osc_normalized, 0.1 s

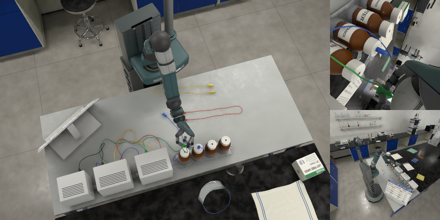R 582 -127 228, 59 -71 -39, 74 66 -9, 2, tips 18 34 106, 19 57 107, 7 45 63. Base. Camera 1039 -443 1943, -37 18 -91, 51 86 -3

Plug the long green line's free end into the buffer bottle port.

[0.010, 0.002, -0.059, 0.007, -0.042, -0.010, 1.00, 0.000, 0.000, 0.000, 0.000, 0.000, 0.000, 0.000, 0.000, 0.000, 0.000, 0.000, 0.000]
